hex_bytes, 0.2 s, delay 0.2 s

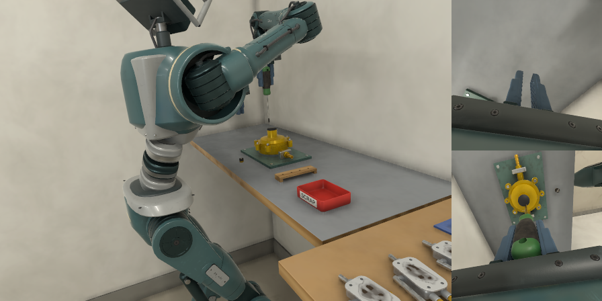R 135 102 1141, -1 100 1, -92 0 -39, 32. L 39 250 1446, 0 100 0, 73 0 68, 15. Base. Camera 380, -3 29 96, 99 11 0

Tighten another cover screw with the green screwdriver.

8B07C28287F580D302FFF800800800800800800DE2800800800
